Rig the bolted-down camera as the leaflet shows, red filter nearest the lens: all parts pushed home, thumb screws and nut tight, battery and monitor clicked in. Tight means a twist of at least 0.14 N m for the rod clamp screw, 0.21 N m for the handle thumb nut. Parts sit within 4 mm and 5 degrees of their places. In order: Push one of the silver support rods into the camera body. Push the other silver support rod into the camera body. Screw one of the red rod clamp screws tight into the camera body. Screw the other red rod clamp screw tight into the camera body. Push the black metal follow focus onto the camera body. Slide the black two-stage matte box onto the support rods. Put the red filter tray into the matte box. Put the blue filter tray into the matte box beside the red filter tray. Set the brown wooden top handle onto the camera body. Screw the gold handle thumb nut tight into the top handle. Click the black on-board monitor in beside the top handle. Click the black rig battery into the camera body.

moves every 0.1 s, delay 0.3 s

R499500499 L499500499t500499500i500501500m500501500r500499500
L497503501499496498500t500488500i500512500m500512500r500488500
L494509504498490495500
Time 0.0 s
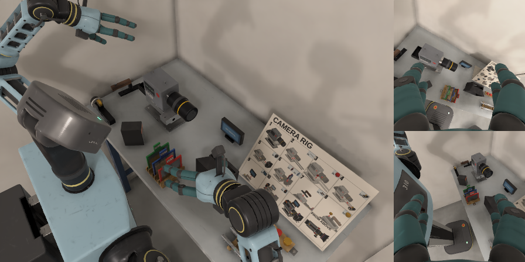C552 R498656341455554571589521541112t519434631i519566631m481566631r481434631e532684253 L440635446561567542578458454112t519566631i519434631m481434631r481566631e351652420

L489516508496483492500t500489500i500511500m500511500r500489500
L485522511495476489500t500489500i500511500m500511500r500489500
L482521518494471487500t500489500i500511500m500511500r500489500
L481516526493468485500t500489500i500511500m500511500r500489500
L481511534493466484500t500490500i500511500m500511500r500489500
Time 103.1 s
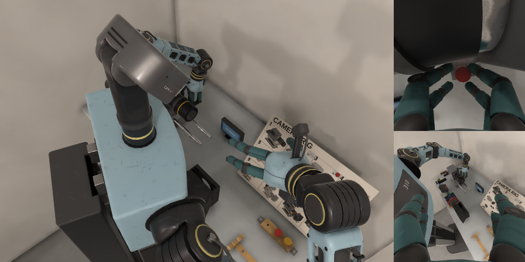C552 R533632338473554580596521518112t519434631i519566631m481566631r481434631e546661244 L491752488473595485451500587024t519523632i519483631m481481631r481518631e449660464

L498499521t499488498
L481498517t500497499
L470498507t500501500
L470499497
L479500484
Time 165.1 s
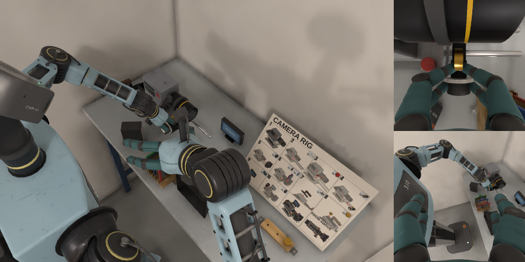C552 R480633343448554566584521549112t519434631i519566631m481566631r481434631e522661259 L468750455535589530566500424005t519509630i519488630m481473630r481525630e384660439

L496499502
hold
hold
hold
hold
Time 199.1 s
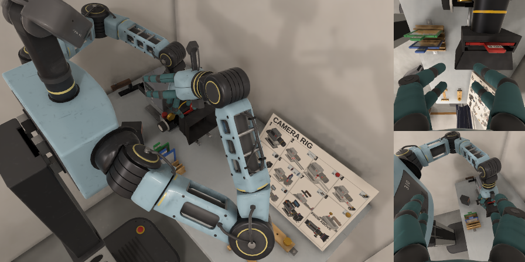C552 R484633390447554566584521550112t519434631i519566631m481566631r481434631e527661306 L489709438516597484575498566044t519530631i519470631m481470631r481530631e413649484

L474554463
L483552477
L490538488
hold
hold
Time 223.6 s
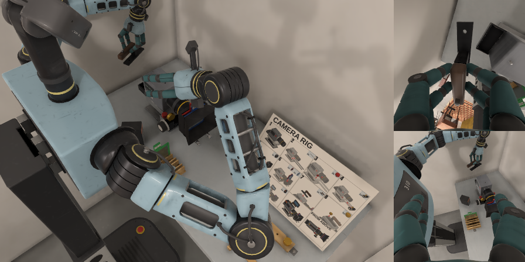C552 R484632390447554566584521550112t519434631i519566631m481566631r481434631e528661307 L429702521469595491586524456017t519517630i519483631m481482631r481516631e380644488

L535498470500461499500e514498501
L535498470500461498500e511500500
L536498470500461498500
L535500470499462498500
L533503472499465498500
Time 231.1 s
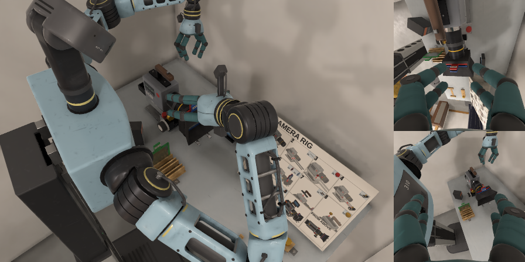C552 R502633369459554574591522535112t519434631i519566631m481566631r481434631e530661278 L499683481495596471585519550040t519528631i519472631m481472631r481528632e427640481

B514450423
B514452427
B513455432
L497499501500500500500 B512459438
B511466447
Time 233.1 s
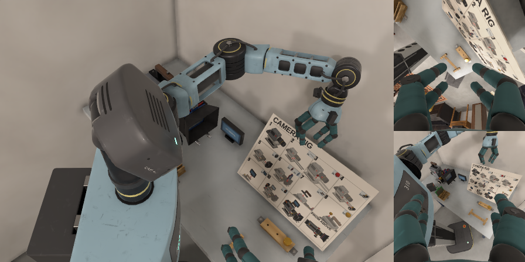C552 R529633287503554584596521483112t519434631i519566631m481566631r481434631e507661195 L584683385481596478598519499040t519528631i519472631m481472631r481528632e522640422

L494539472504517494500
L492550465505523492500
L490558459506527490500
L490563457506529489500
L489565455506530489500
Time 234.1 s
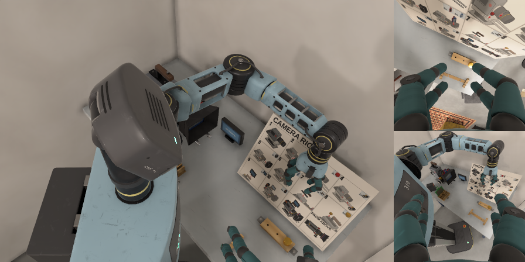C552 R529633287503554584596521483112t519434631i519566631m481566631r481434631e507661195 L580716363491600497588506452040t519528631i519472631m481472631r481528632e528651416

L489565457506529489500
L490562461505526490500
L492555472504519492500
L495547483502512494500
L497530492
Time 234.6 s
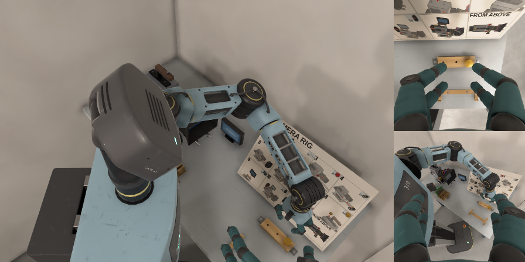C552 R529633287503554584596521483112t519434631i519566631m481566631r481434631e507661195 L576745344507600506560501420040t519528631i519472631m481472631r481528632e534662401

L498515498
hold
hold
hold
hold
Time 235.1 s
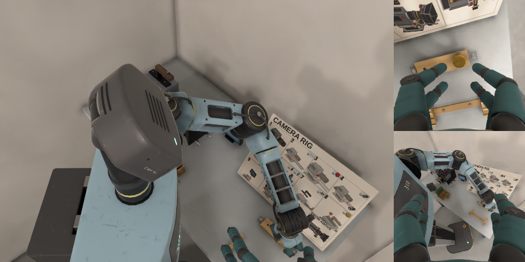C552 R529633287503554584596521483112t519434631i519566631m481566631r481434631e507661195 L574762336515599508544500410040t519528631i519472631m481472631r481528632e535670391

hold
hold
L500500502
hold
hold
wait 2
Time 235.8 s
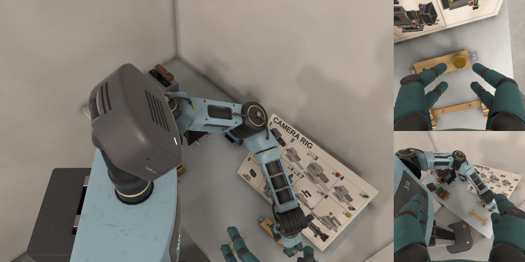C552 R529633287503554584596521483112t519434631i519566631m481566631r481434631e507661195 L574762336516598508544500410040t519528631i519472631m481472631r481528632e535671391

L499511501
L500522501
L499527501
L499522501
L499514501
hold
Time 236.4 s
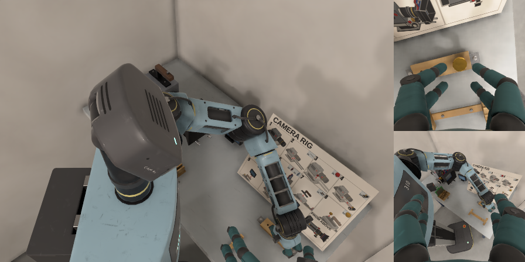C552 R529633287503554584596521483112t519434631i519566631m481566631r481434631e507661195 L575767337515598508544500410040t519528631i519472631m481472631r481528632e534672390

hold
hold
hold
Lt500489500i500511500m500511500r500489499
Lt500493499i500512497m500511498r500488497
Lt500497500i500504500m500504500r500495500
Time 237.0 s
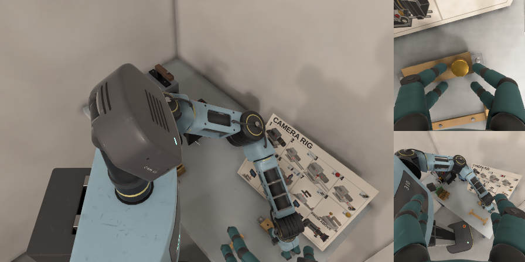C552 R529633287503554584596521483112t519434631i519566631m481566631r481434631e507661195 L575772337516598508544500410040t519528631i519472631m481472631r481528632e533675388

Lt500496500i500505500m500504500r500495500
Lt500491498i500512497m500512497r500489497
Lt500480492i500529487m500529487r500472487
Lt500472485i500541473m500539474r500462474
Lt500475488i500538477m500527482r500473482
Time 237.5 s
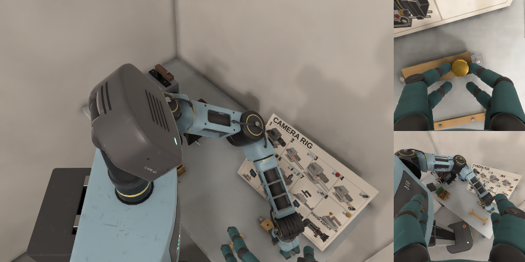C552 R529633287503554584596521483112t519434631i519566631m481566631r481434631e507661195 L575772337516598508544500410025t519521631i519480631m481480631r481519631e533675388

Lt500477490i500537479m500520488r500479488
Lt500478491i500535480m500518489r500481489
Lt500479492i500534482m500517491r500483491
Lt500480492i500532483m500516491r500484491
Lt500481493i500531485m500515492r500486492
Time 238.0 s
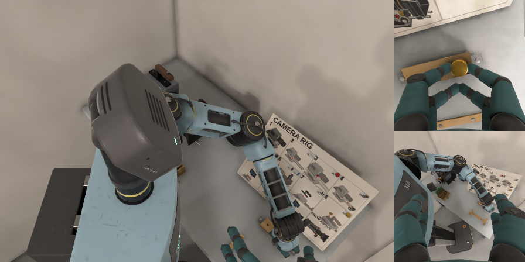C552 R529633287503554584596521483112t519434631i519566631m481566631r481434631e507661195 L575772337516598508544500410020t519518629i519481631m481495626r481505626e533675388

Lt500483493i500529486m500513493r500487493
L499497501t500485495i500526488m500510495r500490495
L499485501t499486495i500525489m500509496r500491496
L499469501i500524490m500508496r500492496
L498450501t500486495i500523490r500493496
L497436502t500487496i500522491m500507497r500493497
L495425502i500521491m500506497r500494497
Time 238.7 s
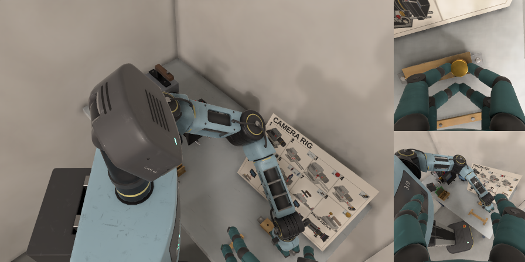C552 R529633287503554584596521483112t519434631i519566631m481566631r481434631e507661195 L575771337516598508544500410021t519518630i519481631m481494626r481505626e534675388

L495420503t500488496e505459523
L494417503i500520492r500495497
L493416503t500489496m500505498r500495498
L492416503i500519493m500504498r500496498
L489418504t500489497
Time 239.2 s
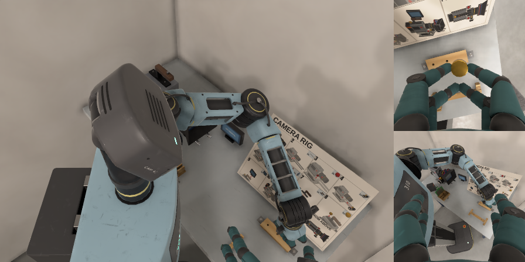C552 R529633287503554584596521484112t519434631i519566631m481566631r481434631e507661195 L574745337517598507544499410021t518519630i519481631m481494627r481506627e536662398

L478428508
L466442513
L457464516
L457482516t500490497i500517494m500503499r500497499
L469494512i500516494m500502499r500498499
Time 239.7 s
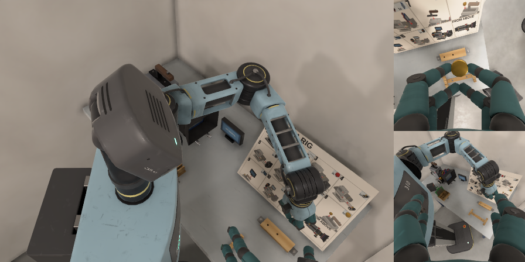C552 R529633287502554584596521484112t519434631i519566631m481566631r481434631e507661195 L570711338517598507544499410021t518519631i519481631m481494627r481506627e535647406

Lt500491497m500501499r500499499
Li499515495m500501500r500499500
Lm500501500r500499500
L499500500500500501500i499516494m500502499r500498499
hold
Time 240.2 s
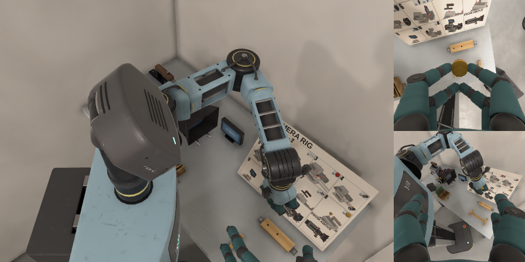C552 R529632287503554584596521484112t519434631i519566631m481566631r481434631e507661195 L556702343517598507544499410022t518519631i519481631m481493627r481507627e530643414

L498499501
Li499515495m500501500r500499500 B500501502
B500503508
Li499516494m500502499r500498499 B501506518
B501510527
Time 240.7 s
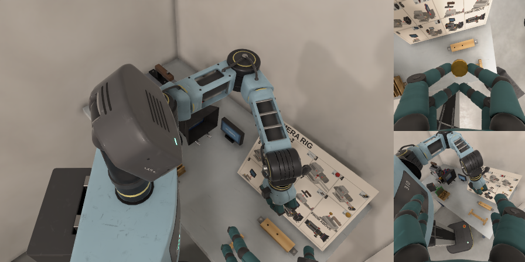C552 R529633287503554584596521483112t519434631i519566631m481566631r481434631e508661195 L556702343515599507544500410022t518519631i519481631m481493627r481507627e530643414

Li499515494m500501499r500499499 B501514536
B502517545
B502519553
Li499517494m500502499r500497499 B502522560
Lt500490497i499518494m500504499r500496499 B502524566
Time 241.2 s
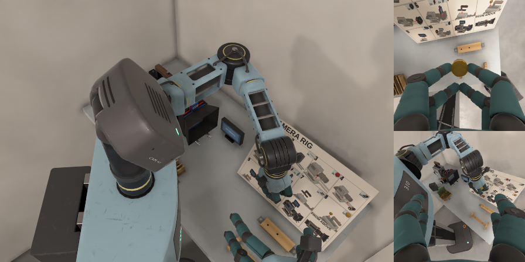C552 R531633294497553584597521489112t519434631i519566631m481566631r481434631e517661204 L554702352515599509549500413022t518519631i519481631m481493627r481507627e522643423

Li499518493 B502526571
Li499518493 B501528575
Li499517494m500503499r500498499 B501530579
Lt500491497i499515494m500501499r500499499 B502530581
Lt500492498i499514495m500500499r500500499 B502530582
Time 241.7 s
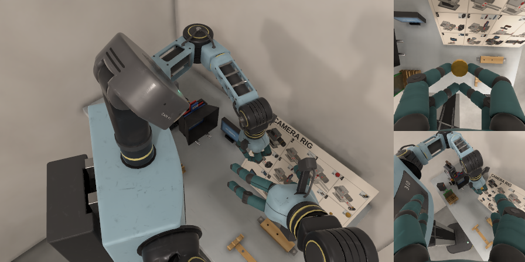C552 R533633325477554581597521514112t519434631i519566631m481566631r481434631e540661232 L542702388512599512569500428022t518519631i519481631m481493627r481506627e495643447

Lt500493498i499513495m500499500r500501500 B502530582
Li499513495 B502530581
Lt500491497i498515494m500502499r500498499 B502529578
Lt500490497i498516494m500503499r500497499 B501528575
Li498517494 B501526570
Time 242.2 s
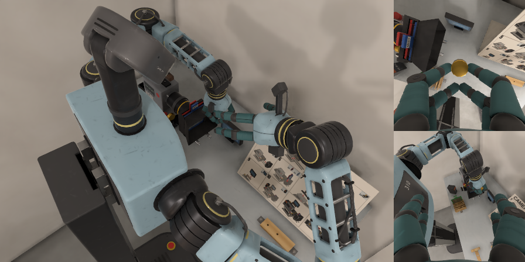C552 R525633364454554570588521542112t519434631i519566631m481566631r481434631e560661276 L515702426508599515588500452022t518519631i519481631m481493627r481507627e453643468

Li498517494m500503499r500497499 B502524565
Li498516494 B502521558
Li498516494m500502499r500498499 B501519551
Lt500491497i498515494m500501499 B501516544
Li498515495m500501500r500499500 B502513535
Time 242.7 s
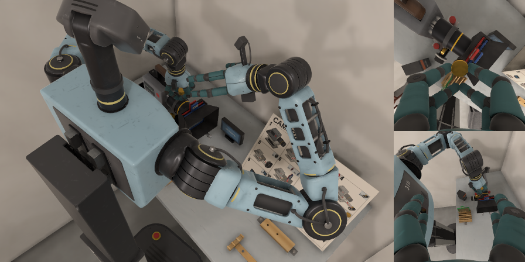C552 R508632395436554555574521564112t519434631i519566631m481566631r481434631e566661320 L481702451504599516597500477022t518519631i519481631m481493627r481507627e410643475

Li498514495 B501509526
Li498515494 B501506516
Li498515494 B500503507
Li498514495
Lt500492497i498514495m500500499r500500499
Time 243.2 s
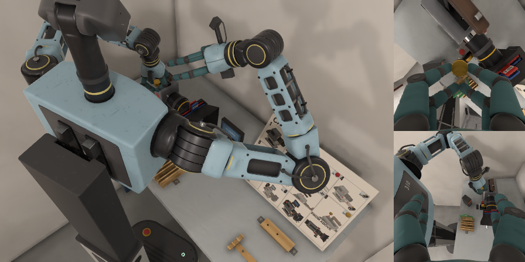C552 R495632409429554545563521575112t519434631i519566631m481566631r481434631e564661344 L460702461502599517600500492022t518519631i519481631m481493627r481507627e387643474

Li498513496
Lt500492498i498513496
Lt500490497i498517494m500503499r500497499
Lt500487496i498521491m500508497r500492497
Li498521491
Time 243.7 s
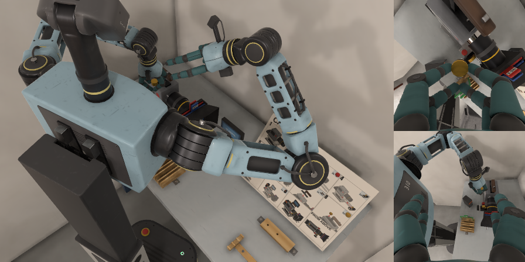C552 R495633410428554544562521575112t519434631i519566631m481566631r481434631e563661346 L459702461501599517600500494022t518520631i519481631m481493627r481507627e385643474

Li498520492m500506498r500494498
Lt500488496i498519492m500504498r500496498
Lt500489497i498517493m500503499r500497499
Lt500490497i498516494m500502499r500498499
Lt500491497i497515494m500501499r500499499
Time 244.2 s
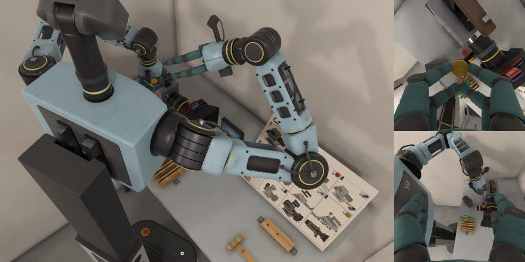C552 R494633410428554544562521575112t519434631i519566631m481566631r481434631e563661346 L459702462501599517600500494021t518519631i519482631m481494627r481506627e385643474

L499499500500501500500i497514495m500500499r500500499
L497496505500505500500t500492498i497513495m500499500r500501500
L495492512500511500500i497514495m500501500r500499500
L492488521500519500500t500489497i497517493m500504499r500496499
L489485528500526500500i497518493
L488484533500531500500i497517494m500503499r500497499
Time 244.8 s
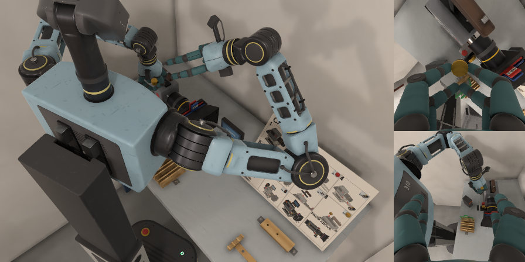C552 R495633410428554544562521575112t519434631i519566631m481566631r481434631e563661346 L459701463502599517600500491022t518519631i519481631m481493627r481508627e384643474

L487486536501533499500t501491497i497515494m500501499r500499499
L486491537501534500500t501492497i497513495m500499500r500501500
L486495538501535500500t500493498i497512496m500498501r500502501
L487497538501535500500i497512496
L487499538500535500500t500491497i497515494m500502499r500498499
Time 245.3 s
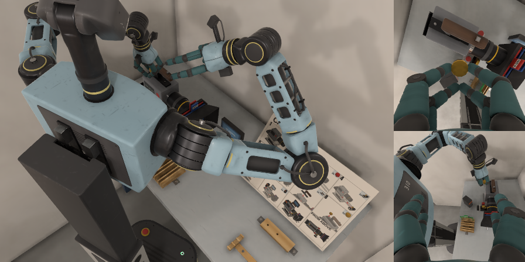C552 R494632410428554544562521575112t519434631i519566631m481566631r481434631e563661346 L455696475508599515588500453022t519519631i519481631m481493627r481507627e375641472

L487500538500535500500i497515494
L487501538500535499500i497515495
L487505538501536499500i497515494
L487510538501536499500t500490497i497516494m500502499r500498499
L487518537501535500500i497516494m500503499r500497499
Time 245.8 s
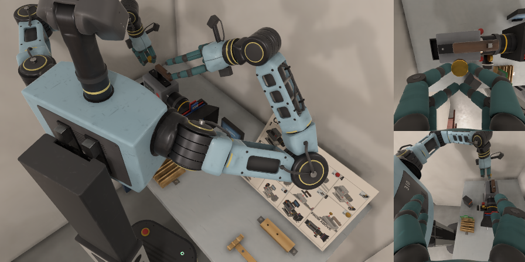C552 R494633410428554544562521575112t519434631i519566631m481566631r481434631e563661346 L449695492514599509554500416022t519519631i519481631m481493627r481507627e367642469

L489525535501534500500i497516494e510507504
L496535522501527500500i497516494e513509505
L504542508501519500500i497516494m500502499r500498499
L506542498i497515494
L505535495t500491497i497515494m500501499
